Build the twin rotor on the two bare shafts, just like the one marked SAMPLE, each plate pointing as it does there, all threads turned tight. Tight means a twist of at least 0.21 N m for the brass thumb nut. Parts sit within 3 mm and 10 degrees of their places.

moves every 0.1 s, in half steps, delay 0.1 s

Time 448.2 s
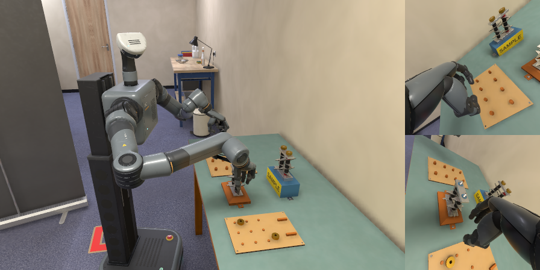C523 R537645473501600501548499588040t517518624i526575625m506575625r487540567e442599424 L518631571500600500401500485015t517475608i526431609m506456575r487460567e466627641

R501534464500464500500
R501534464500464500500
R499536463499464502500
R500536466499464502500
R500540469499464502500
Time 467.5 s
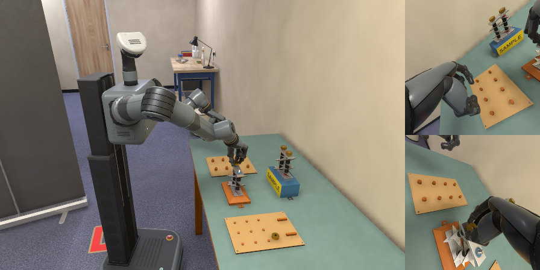C523 R534642515499600500575501566019t517528623i525562624m506565625r486543556e465553437 L519631571500600500401500485015t517475608i526431609m506456575r487460567e466627642

R503500497500552497500t501509498
R503500497500576500500t501511497i500495498m500492497e513530500
R501500498500598500500t500512497i500494498
R503500500501608498500e551518539
R503500500501610498500
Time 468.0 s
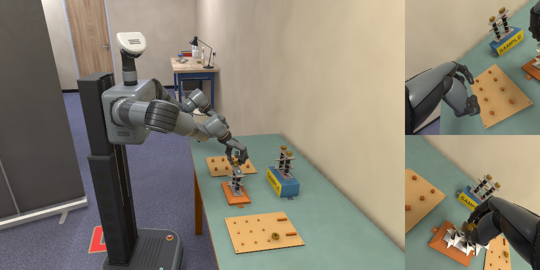C523 R534642515500600500600500496019t517528623i525562624m506565625r486543556e470560439 L518631571500600500401500485015t517475608i526431609m506456575r487460567e466627642

R501500498500610500500e565510566
R498500499499610502500
R498500499497610500500e557516576
R496500499499598502500
R496500499499560502500
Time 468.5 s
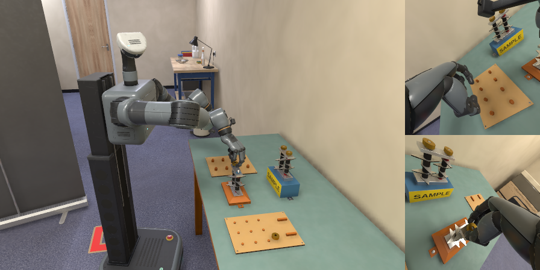C523 R535642514500600500549500413019t516527624i525561624m506565625r486543556e485565457 L519631571500600500401500485015t517475608i526431609m506456575r487460567e466627642

hold
Rt501511497i500497499m500493497
Rt501509498i500498500m500494498
Rt501510497i500497499m500494497
R500498500m500494498
